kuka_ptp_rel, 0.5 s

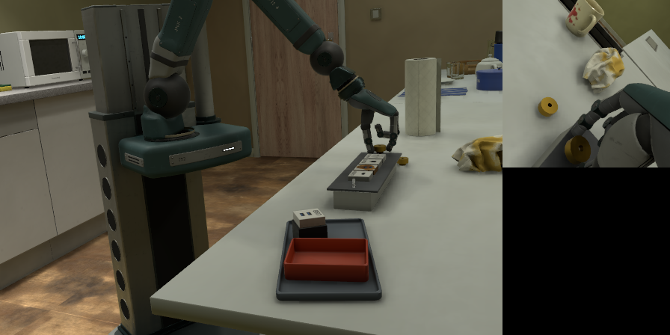R joints -39 18 122 3 0, 451 331 59, 0 0 -100, 78 62 0, 13, tips 3 27 125, 26 66 126, 6 44 71. Torso joints 470. Base. Camera 1216 -565 318, -80 55 -24, 58 81 -8

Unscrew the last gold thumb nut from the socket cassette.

GRIP(0.0)
SET_thumb({thumb_x 3.9, thumb_y 13.4, thumb_z -2.0})
SET_index({index_x -3.5, index_y -13.3, index_z -2.4})
